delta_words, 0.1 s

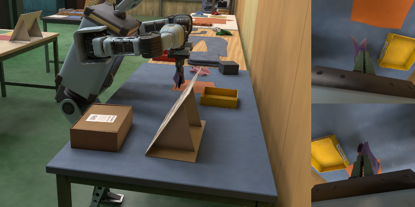R 143 489 1888, 8 99 14, -97 4 24, 5. L 163 473 1979, 4 100 -1, 97 -4 -25, 2. Base. Camera 662, 1 34 94, 100 -3 0

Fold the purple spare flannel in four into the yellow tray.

R right 31 up 3 near 4 tipnear 2 tipright 5 open 2 L right 32 up 3 near 4 tipnear 1 tipright 5 open 2
